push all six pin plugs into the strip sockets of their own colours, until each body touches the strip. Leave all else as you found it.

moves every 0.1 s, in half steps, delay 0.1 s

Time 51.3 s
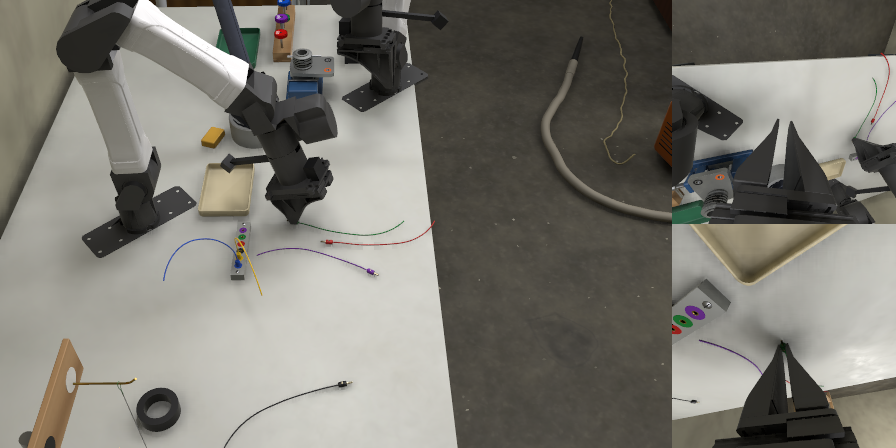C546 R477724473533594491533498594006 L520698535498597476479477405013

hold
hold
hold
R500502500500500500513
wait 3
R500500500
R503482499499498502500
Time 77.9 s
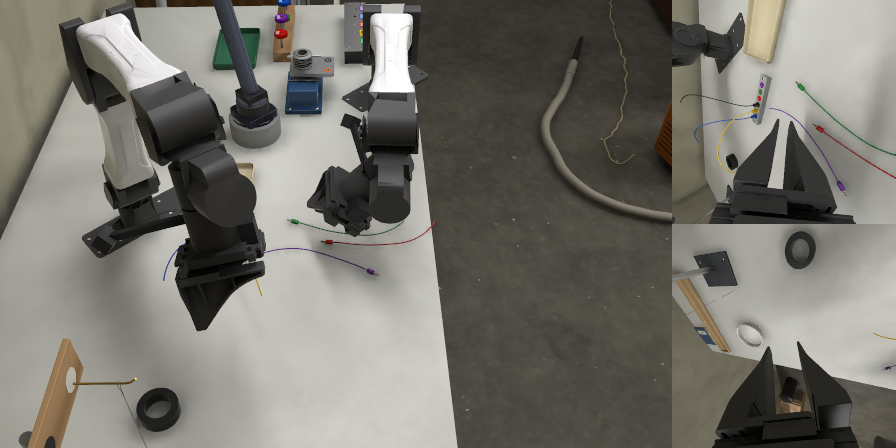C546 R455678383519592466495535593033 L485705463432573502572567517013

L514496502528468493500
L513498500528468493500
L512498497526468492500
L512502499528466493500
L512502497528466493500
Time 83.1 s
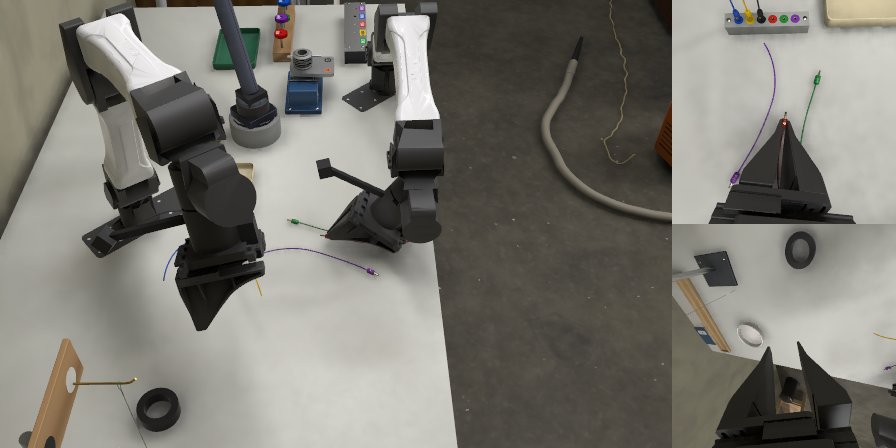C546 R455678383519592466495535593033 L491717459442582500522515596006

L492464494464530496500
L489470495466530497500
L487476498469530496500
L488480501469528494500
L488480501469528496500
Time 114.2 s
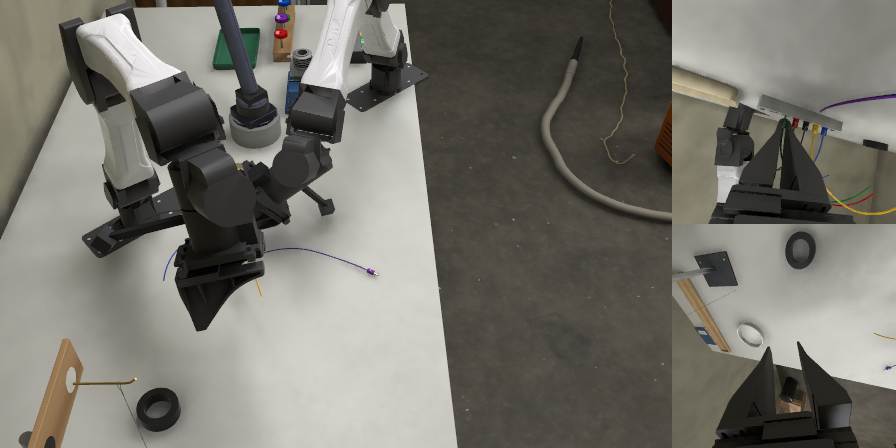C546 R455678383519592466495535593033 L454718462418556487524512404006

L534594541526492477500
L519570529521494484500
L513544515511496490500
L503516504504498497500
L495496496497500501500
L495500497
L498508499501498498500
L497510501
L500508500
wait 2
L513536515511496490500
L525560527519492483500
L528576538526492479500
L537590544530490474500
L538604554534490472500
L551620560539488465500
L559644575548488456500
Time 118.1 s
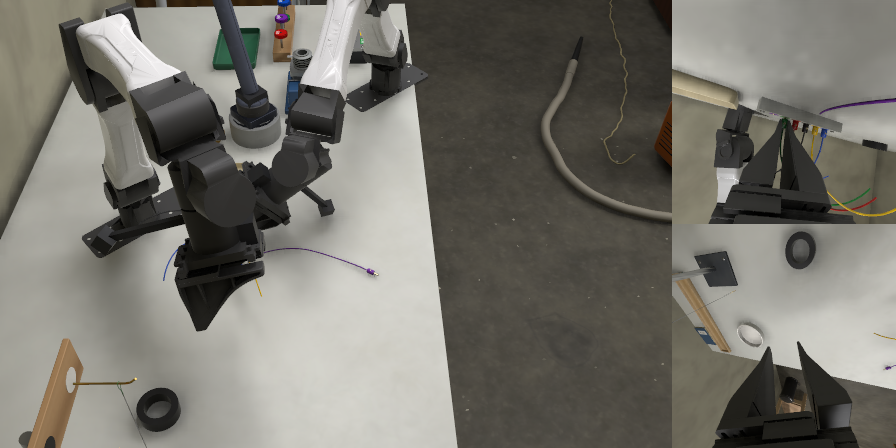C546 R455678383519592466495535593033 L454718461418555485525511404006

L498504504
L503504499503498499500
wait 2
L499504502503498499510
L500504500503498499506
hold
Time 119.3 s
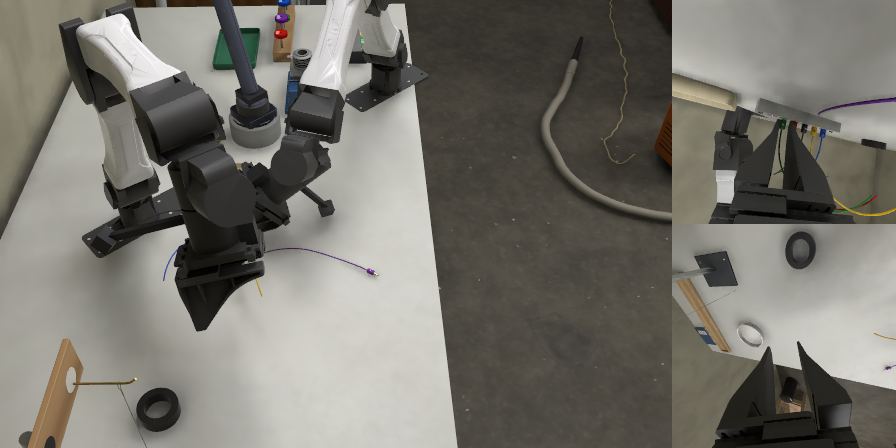C546 R455678383519592466495535593033 L454718461420558482526506404012

L498494499
hold
hold
hold
hold
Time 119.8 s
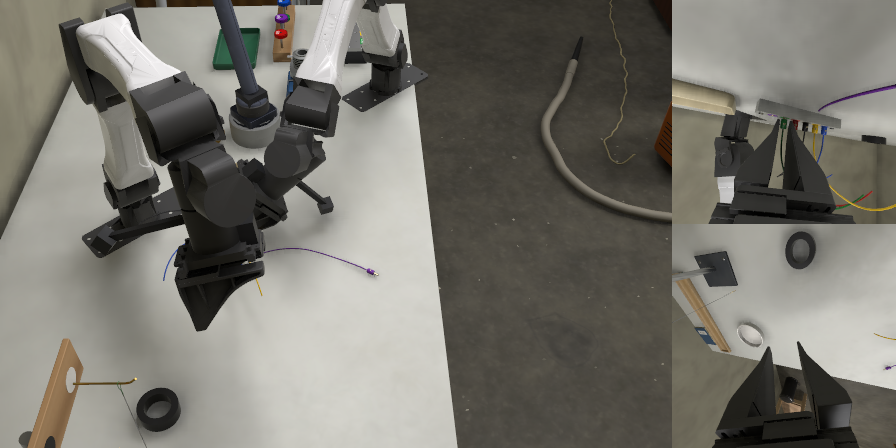C546 R455678383519592466495535593033 L454718461422559481526503403012

hold
hold
hold
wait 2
L500494500497500501487
hold
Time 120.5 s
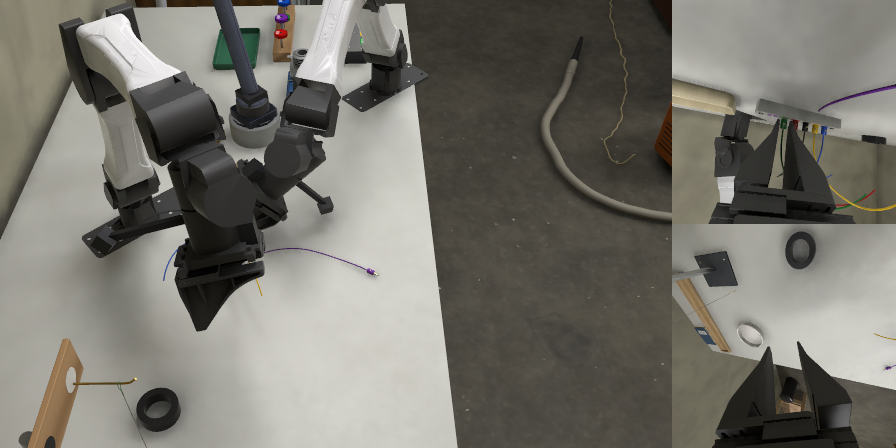C546 R455678383519592466495535593033 L454718461422559481526503403012

hold
hold
L497494501498500499500
hold
hold
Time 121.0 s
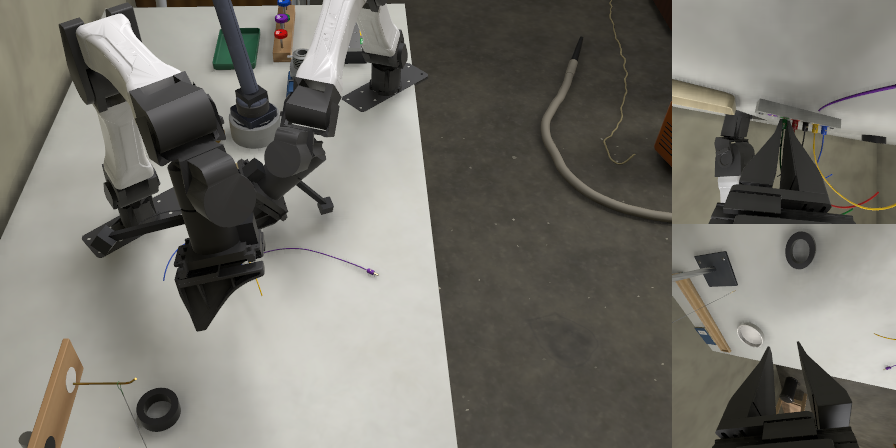C546 R455678383519592466495535593033 L454718461422559481526502403006

L500494500
hold
L501506507502500496500
L515540520513498491500
L527570535523496484500
L530584548529496481500
L535596557534494476500
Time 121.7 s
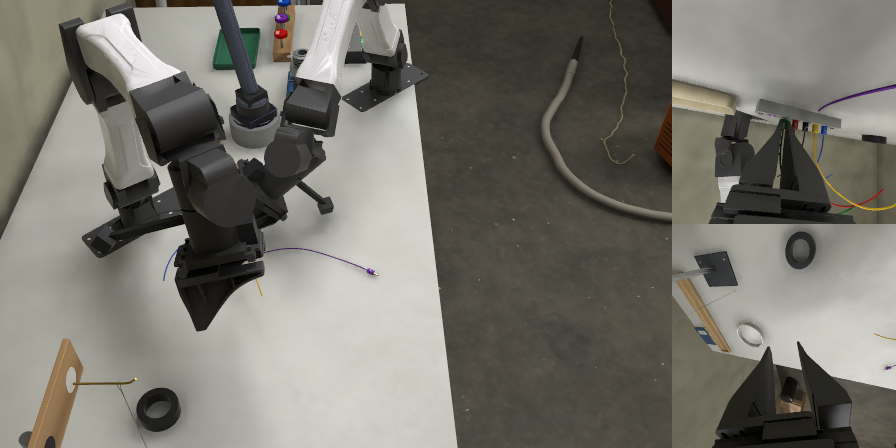C546 R455678383519592466495535593033 L455719461422560481526503403006

L541608566539492474500
L555624575544490468500
L565650600555490460500
L582672615565488453500
L588680622568488451500
L583676624
L572660608558490457500
L561638589550490464500
L553616570541492471500
L537590558533494478500
L523562540523496484500
L514532522512498493500
L502502505503500499500
L495482497496502503500
L496490498
L497498501500500500500
hold
L497496501
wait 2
L497498501500500500510
L497498501500500500507
hold
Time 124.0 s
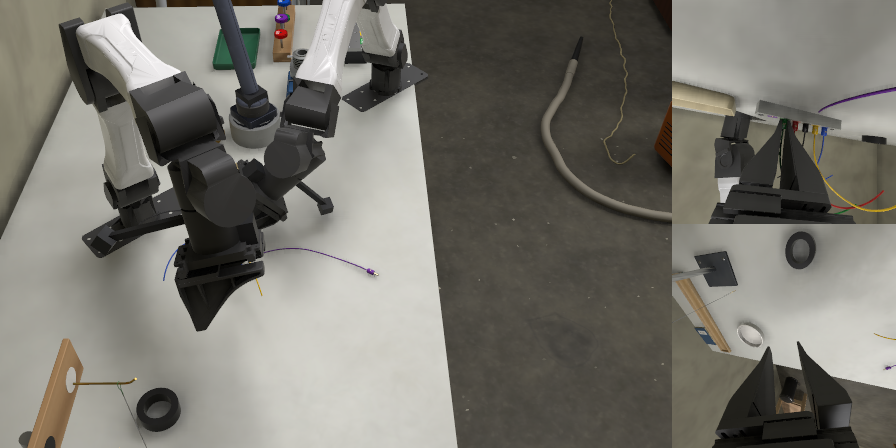C546 R455678383519592466495535593033 L454719461422560481526503403006

hold
hold
hold
L499496502
L505492503
L513484506
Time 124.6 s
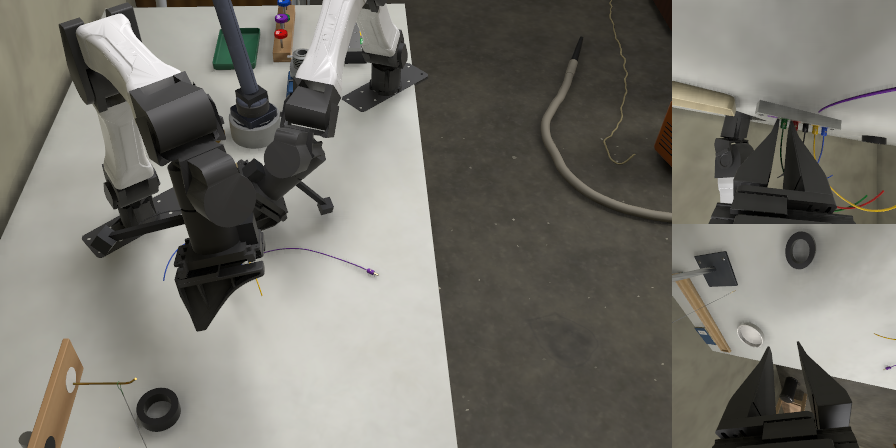C546 R455678383519592466495535593033 L454718461422559481526502403013

L523474509
L532466507498500499500
L534462503495502493500
L533466500493506483500
L532474502493512472500
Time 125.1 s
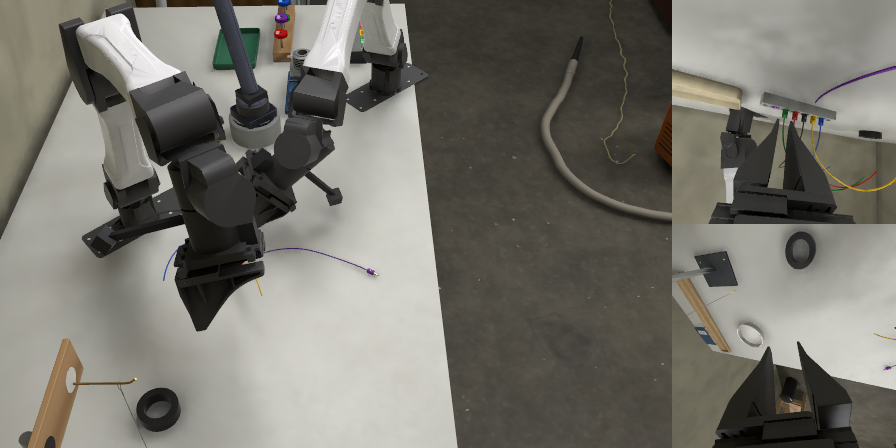C546 R455678383519592466495535593033 L460713463424562481525500403013

L533480500494516466500
L541482493493516463500
L543486489493516463500
L545490489494516462500
L547494489494518462500
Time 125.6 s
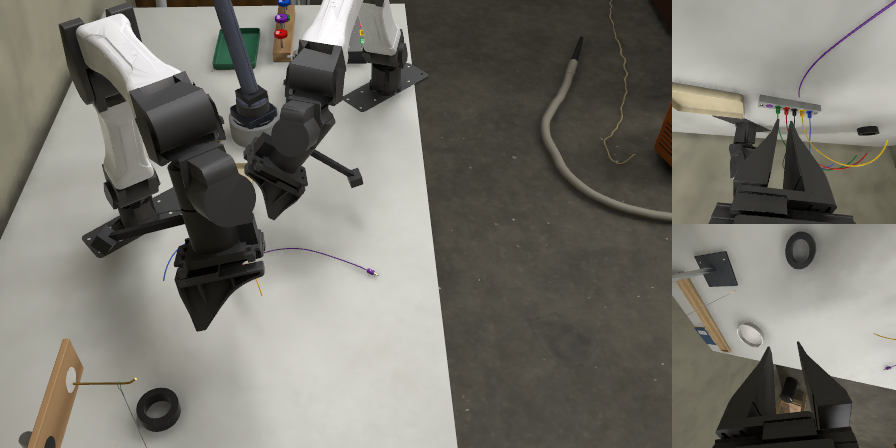C546 R455678383519592466495535593033 L469708462441579485512490401013

L549496486494518462500
L547498485495518464500
L543498480493518463500
L543500479493518463500
L550504475494516462500
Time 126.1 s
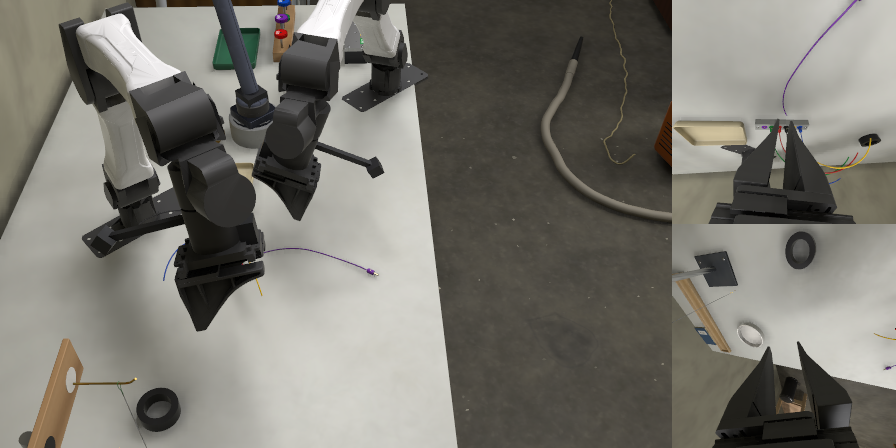C546 R455678383519592466495535593033 L480707458466593487494483402013

L548506474494518462500
L551508473494518462500
L547510476493518463500
L547514476493518463500
L545516475493516463500
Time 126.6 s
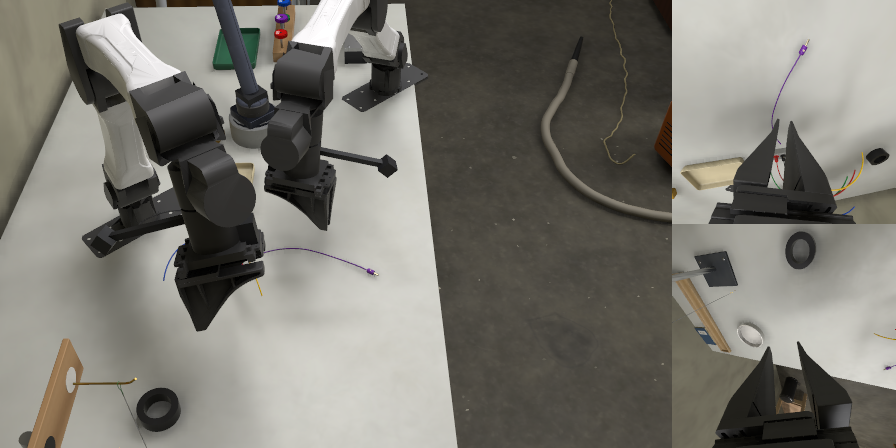C546 R455678383519592466495535593033 L492708452493598484475483405013

L542518478494516462500
L543520480494518462500
L539522483494518462500
L535522483494518462500
L528518483491518463500
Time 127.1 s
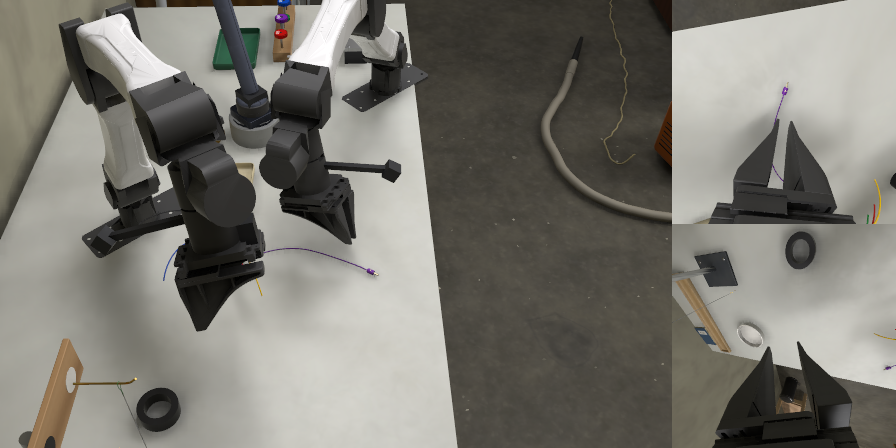C546 R455678383519592466495535593033 L502712447520595477458487410013

L524518483492516465500
L519532489495514469500
L513536495497512474500
L507536499499508484500
L504528500500504491500
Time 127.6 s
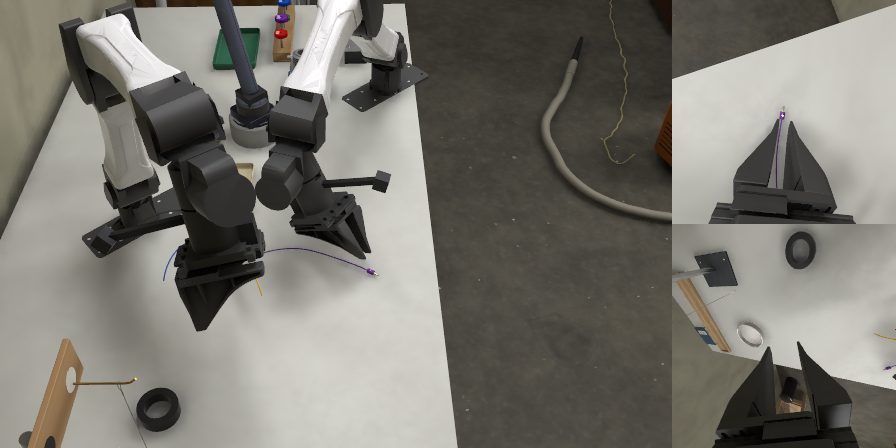C546 R455678383519592466495535593033 L507717444539587469446494416013

hold
L499512502502502496500
hold
L499508502
L502508501501500498507
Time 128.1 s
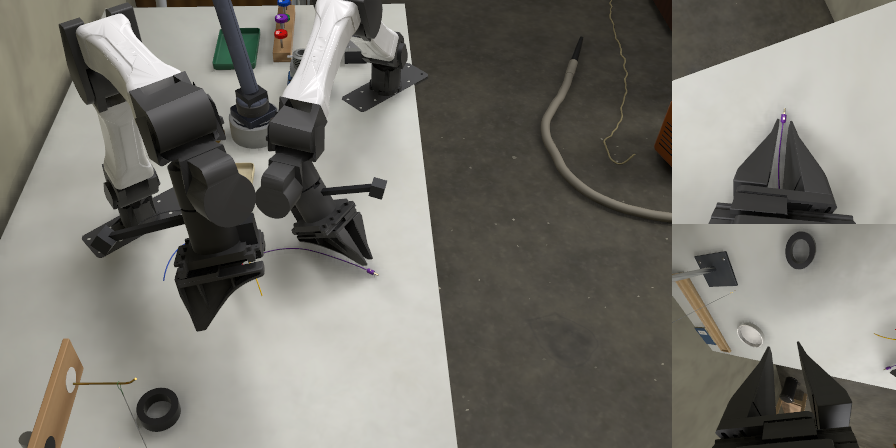C546 R455678383519592466495535593033 L507720444541585468445496417013

L505514498500496496500
L504520495498494495500
L502522492498494495500
L499518493497496496500
L503514495
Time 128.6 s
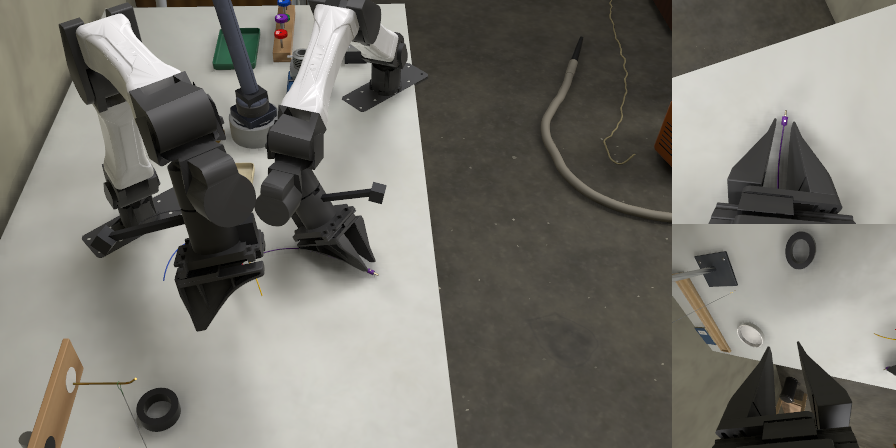C546 R455678383519592466495535593033 L508723443545584469448497415020

L503512499498498499500
L501514503
L505514504
L503512504
hold
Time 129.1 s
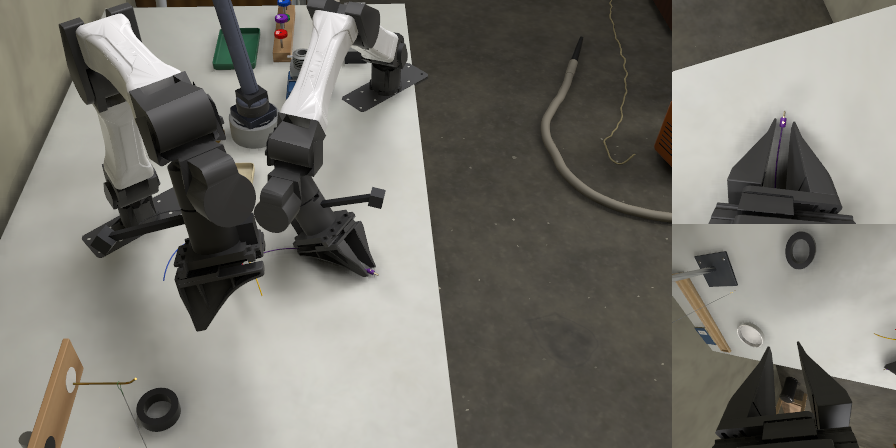C546 R455678383519592466495535593033 L508724443545584468448495415020

hold
L503512504503498499489
hold
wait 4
L500512500501500498491
hold
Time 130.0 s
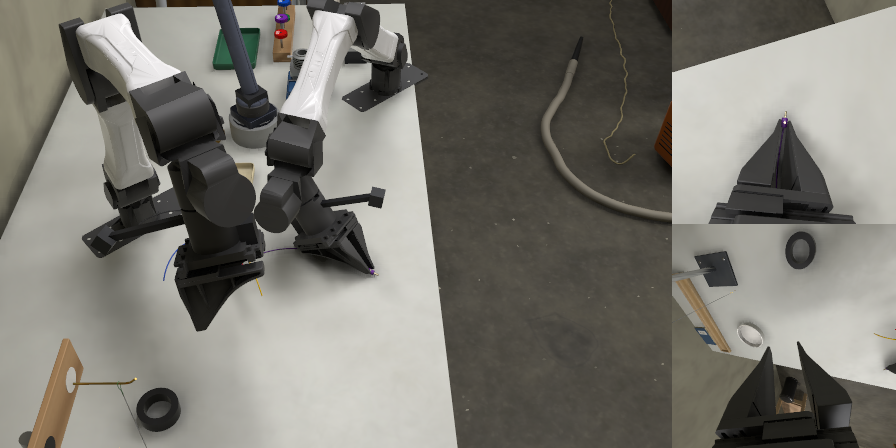C546 R455678383519592466495535593033 L508724443545584469448496414008

hold
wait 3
L500486500502498510500
L496462498504496520500
L488446501506494529500
L485440504508492535500
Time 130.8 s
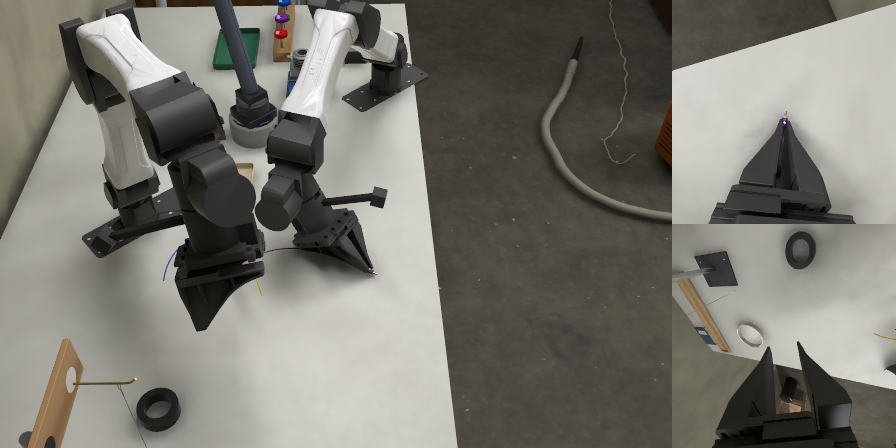C546 R455678383519592466495535593033 L508722443540587472450495414006

L479448508510492536500
L474462512511492536500
L470468517513492537500
L466472519515490538500
L463476522515490538500
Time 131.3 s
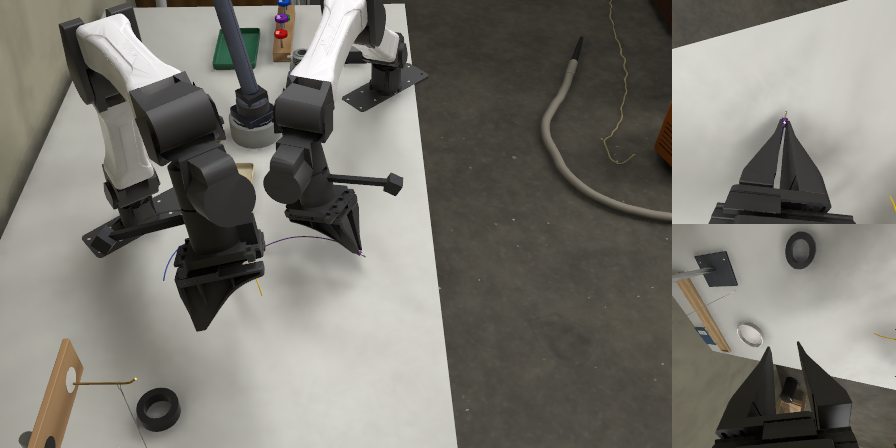C546 R455678383519592466495535593033 L503713445516597481457490410006

L459484525516490536500
L457490526516492536500
L454492522514492536500
L452484521513492537500
L450476521510490538500
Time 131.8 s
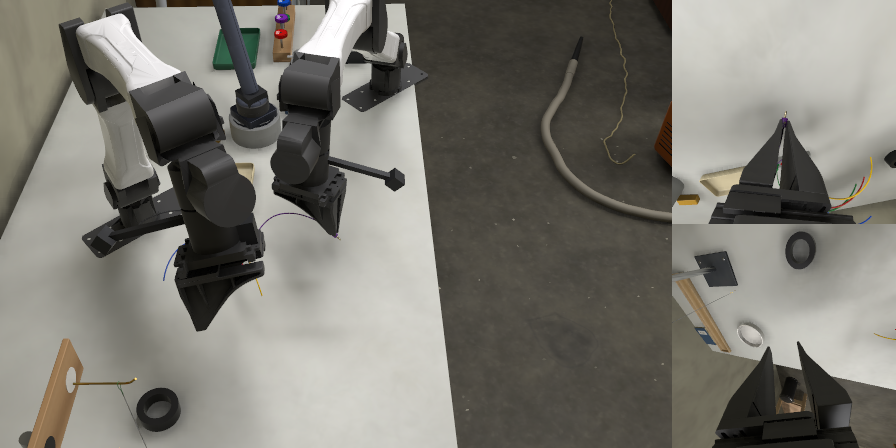C546 R455678383519592466495535593033 L493708451487599492466489407006

L449480522510490538500
L449490527513492537500
L449494529513492537500
L448492526512492539500
L447492523510492538500
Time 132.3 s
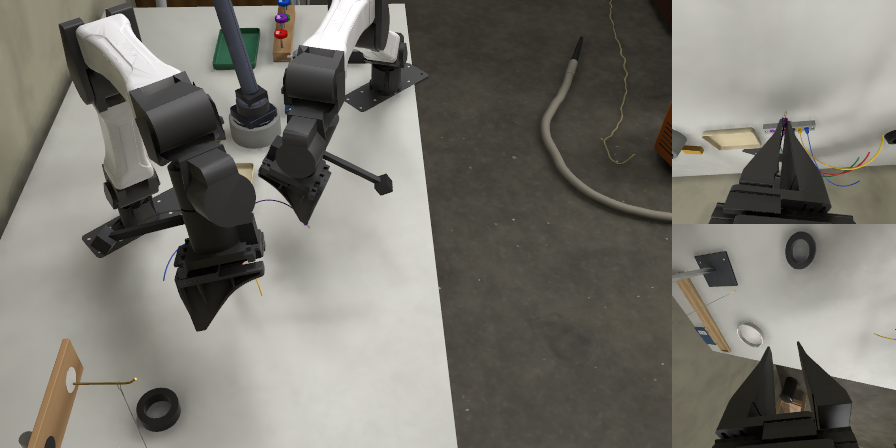C546 R455678383519592466495535593033 L481706456458591501476490403006

L446496521510492538500
L443500522510492538500
L441502521512492539500
L443506517513494537500
L444510515513494537500
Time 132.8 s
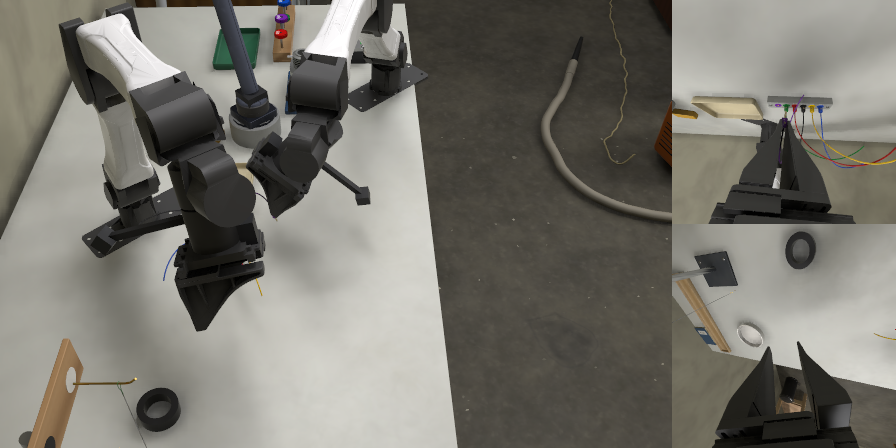C546 R455678383519592466495535593033 L466707462430571507485495401006

L444514515510494534500
L446518516509496528500
L456524514507498517500
L466526510506500510500
L481518507
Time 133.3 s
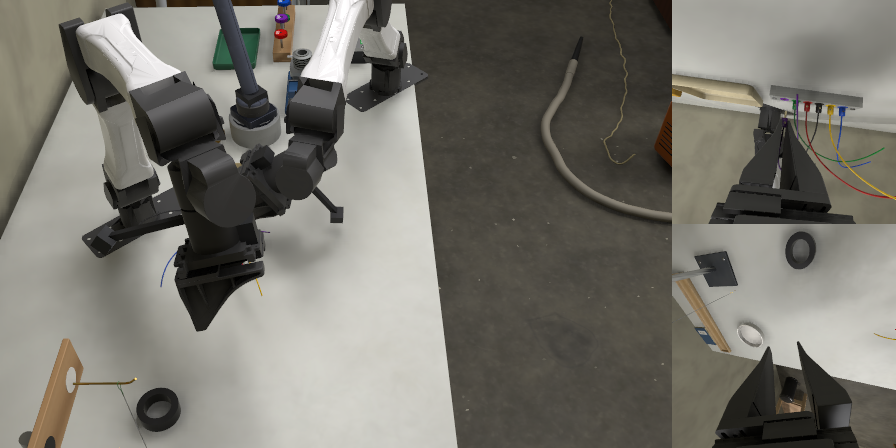C546 R455678383519592466495535593033 L455713465417555509489500401006

hold
hold
hold
hold
hold
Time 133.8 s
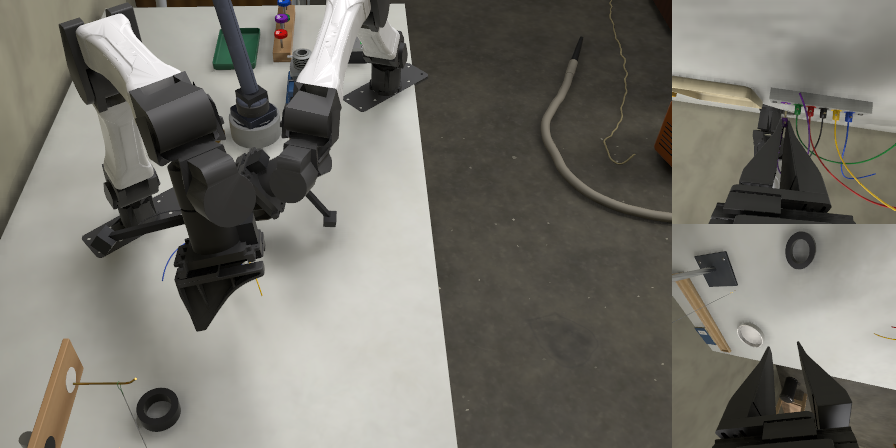C546 R455678383519592466495535593033 L453714465416554509489500401006

L501510503504500497500
L505514503503498495500
L503514504503498495500
L500516504
L501512503504500497500
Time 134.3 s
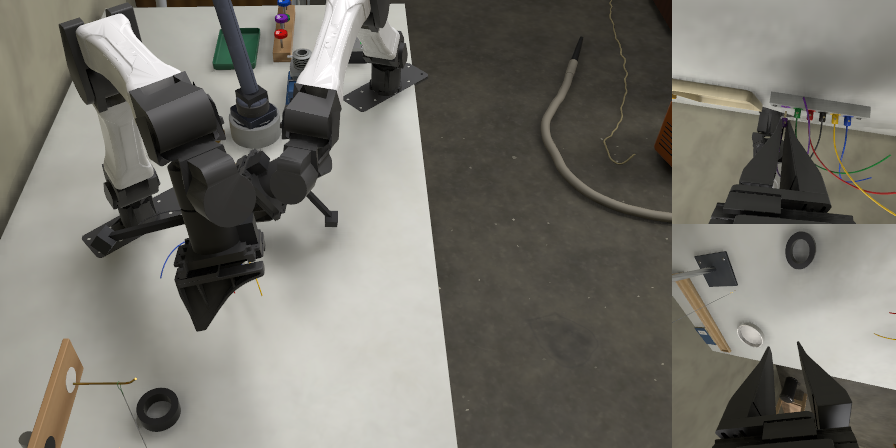C546 R455678383519592466495535593033 L454715465417555509490501400006

L500514504
L507526508505500494500
L509540513510498489500
L519554516512498484500
L524568518516496481500
L530580521517496479500
L530592525519498478500
L534604530521498475500
L541618535524496469500
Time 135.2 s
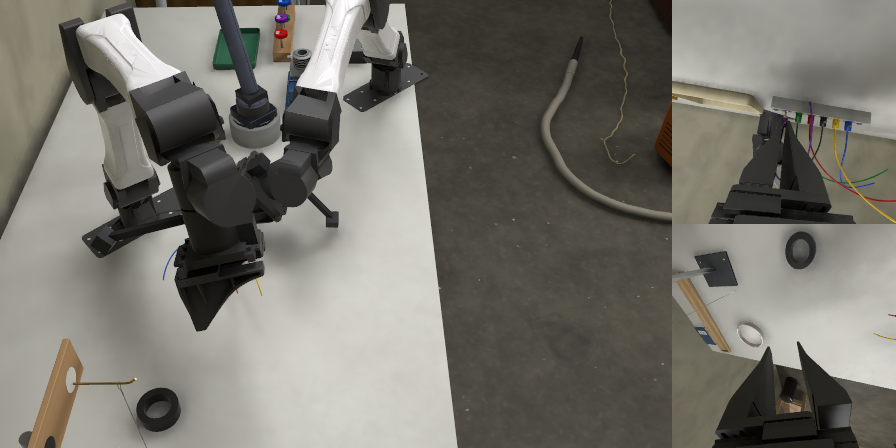C546 R455678383519592466495535593033 L455717466418556510490503401006

L546632542528496465500
L558646546531494459500
L563654550531494457500
hold
L545624541525496466500
L526590528518498477500
L520566518511498485500
L511544510508498493500
L501522503503500499500
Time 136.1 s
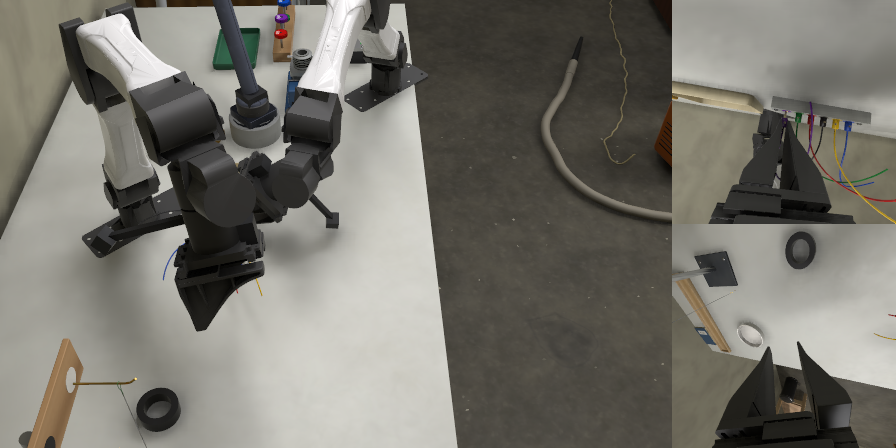C546 R455678383519592466495535593033 L455716466416554509490502401006

L491504500498502504500
L495510502
L502520505504500497500
hold
L502516505
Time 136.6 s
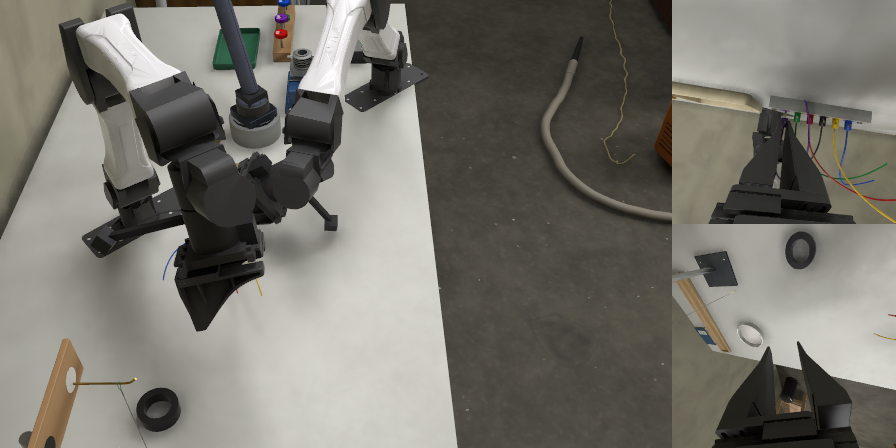C546 R455678383519592466495535593033 L454716465415553509490501401006

hold
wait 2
L501494498498500499500
L501476494493500501500
L499472497493500501500
L499476497
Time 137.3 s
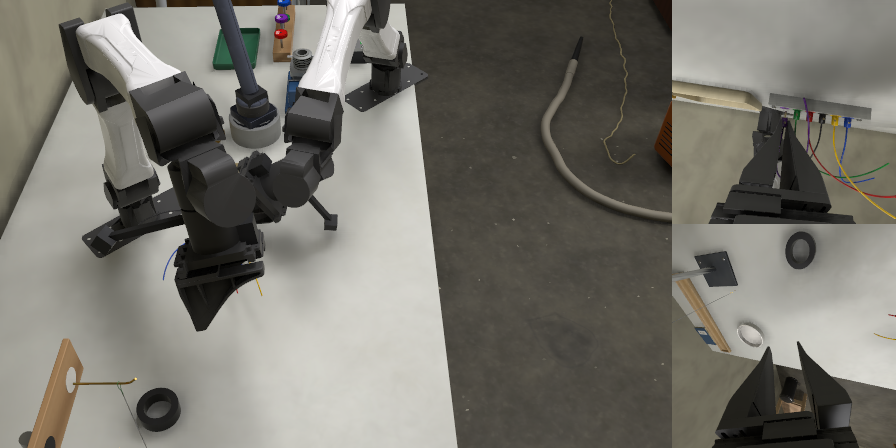C546 R455678383519592466495535593033 L454714465415552508490499400006

hold
hold
hold
hold
L504498500499498497500
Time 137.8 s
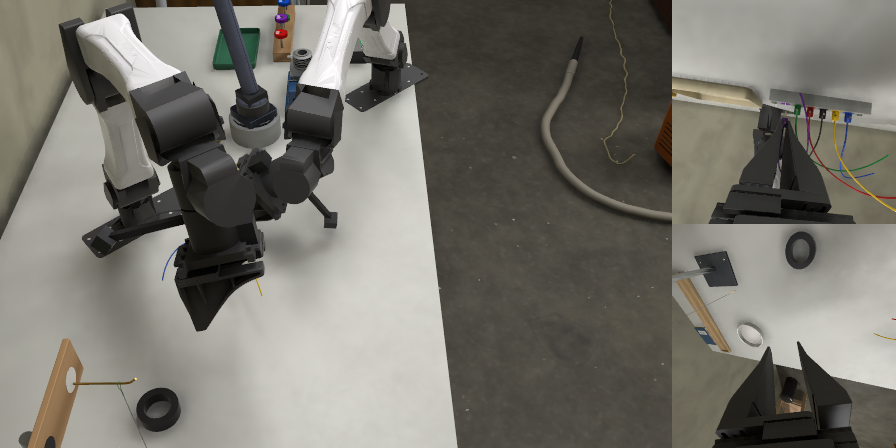C546 R455678383519592466495535593033 L454714465415552508490499401006

L507510503503498495500
L505512504
L504510502504500497500
L504510502
L505516503504500497500
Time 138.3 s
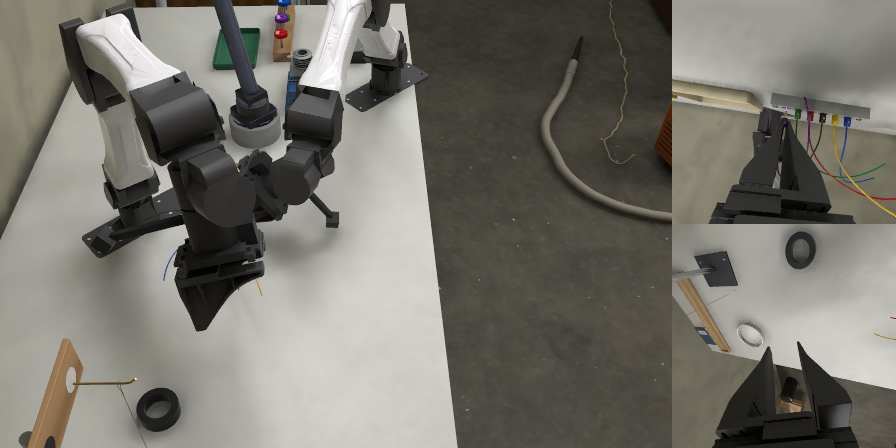C546 R455678383519592466495535593033 L455715466416554509490501400006

L511528505505498494500
L514542513510498489500
L517550515511496485500
L520560518513496482500
L525562517
hold
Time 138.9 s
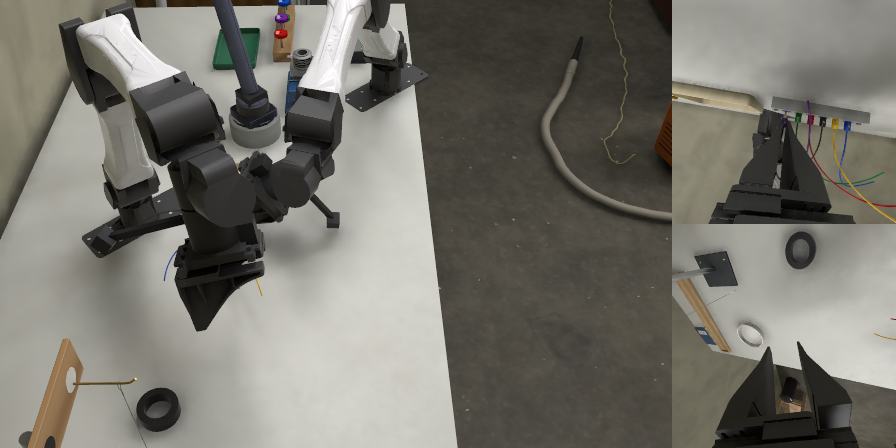C546 R455678383519592466495535593033 L455716465416554509491502400006

hold
L511522505504498491500
L503488495496498500500
L497480492493500501500
L497478492493500501500
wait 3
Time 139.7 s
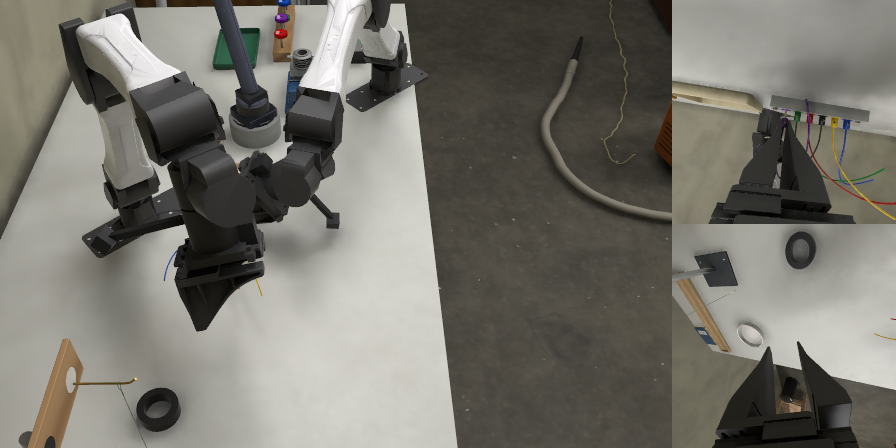C546 R455678383519592466495535593033 L455715465416554508491501400006

hold
L497488496496500503500
L495496497498500504500
L496498498
L501500498
L502504501502500501500
L500506504
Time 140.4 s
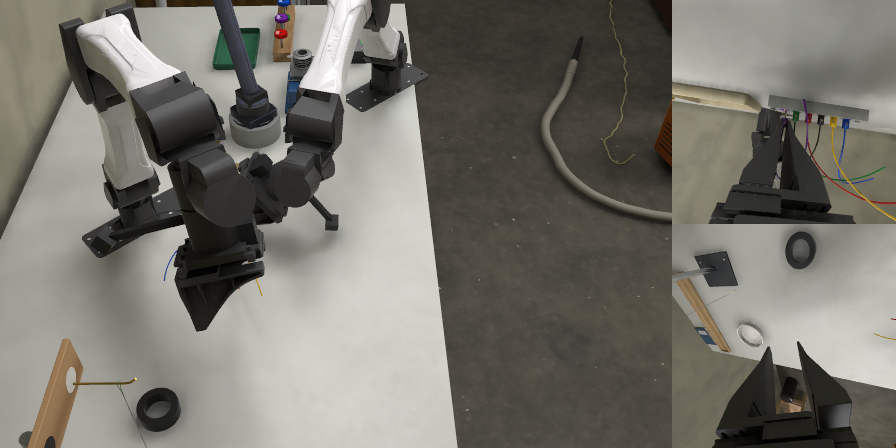C546 R455678383519592466495535593033 L455716465415553508491500400006

L505520507506500496500
L511536510509498491500
L517546510511498487500
L523554511512496484500
L522554515
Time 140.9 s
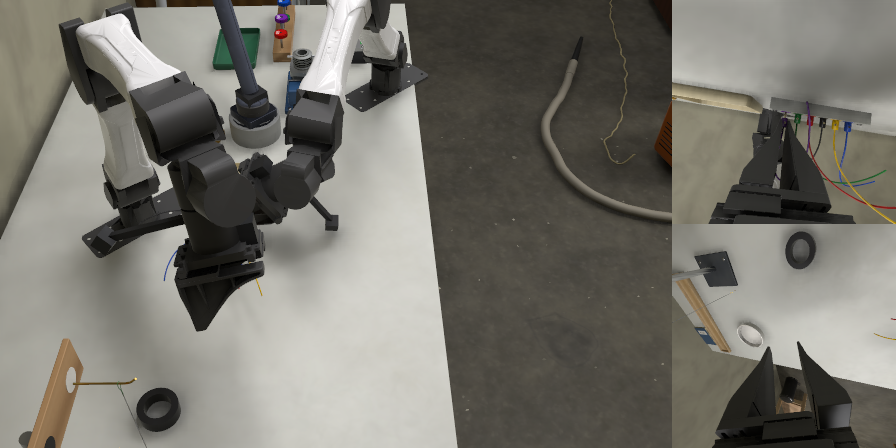C546 R455678383519592466495535593033 L455717465416553509491502400006

hold
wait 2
L524556514514496480500
L526564515516496476500
L534574516517496473500
L541586522518494471500
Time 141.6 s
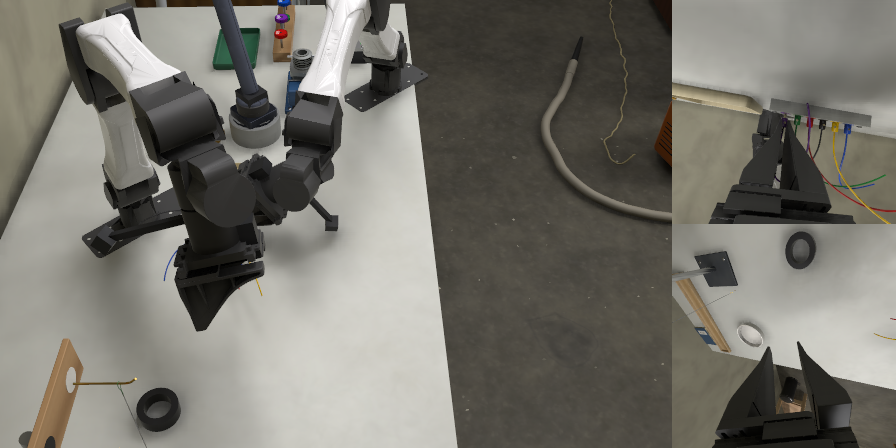C546 R455678383519592466495535593033 L454718465417554510490503401006

L546598529520494467500
L549612537522494464500
L558624541524492458500
L562632547529492454500
L572638550530492450500
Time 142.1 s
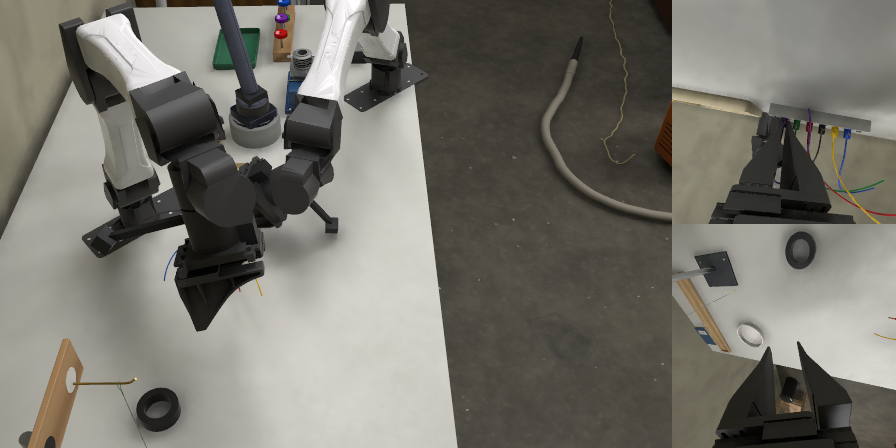C546 R455678383519592466495535593033 L455719466417555510490504401006

hold
L552610540523494462500
L536578526515496474500
L528554516511496481500
L515534511508498488500
L505510504503500495500
L501494498498500499500
hold
L505504498502498496500
L507506499
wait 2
L501504503500500496510
L504504502500500496507
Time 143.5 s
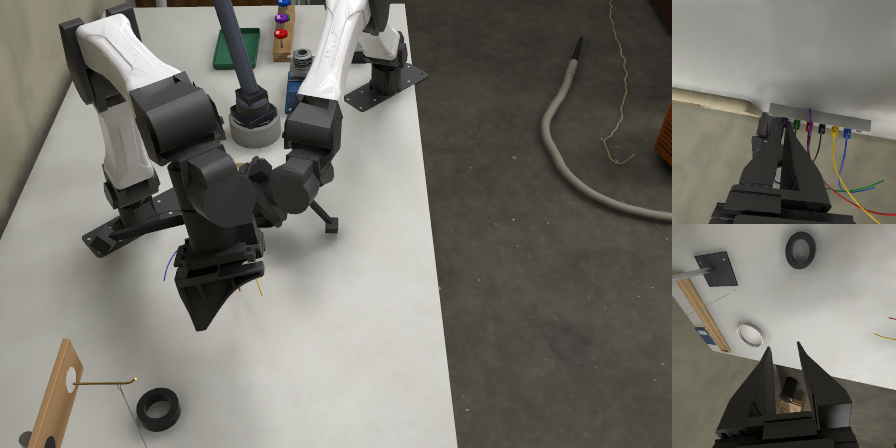C546 R455678383519592466495535593033 L454718465416554510490502401010

hold
hold
L503496499500500500500
L507484495496500503500
L513472495496500505500
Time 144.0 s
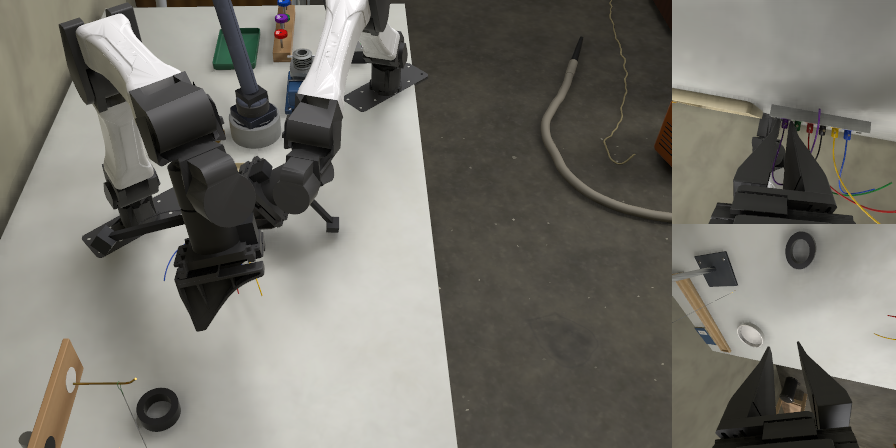C546 R455678383519592466495535593033 L455718465416554510490503401013

L528464493
L538456494495498497500
L543448494492496489500
L543444498487496481500
L544444506484494473500
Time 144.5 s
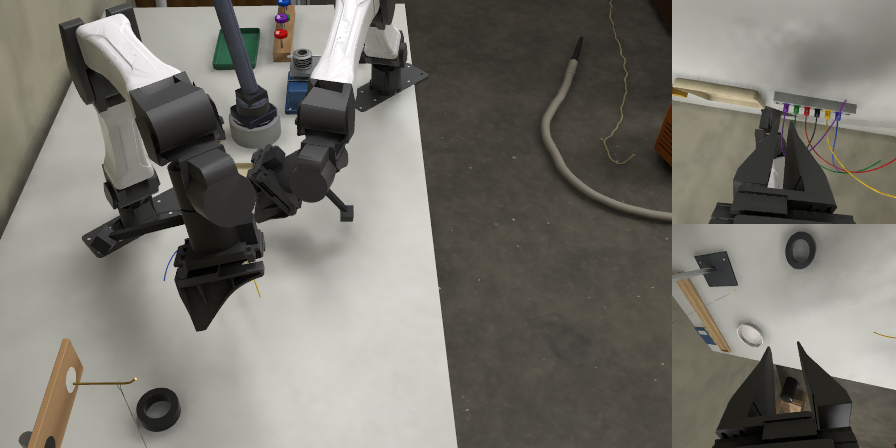C546 R455678383519592466495535593033 L463710465419559506492499400013

L536456508486496473500
L525474503490496484500
hold
hold
hold
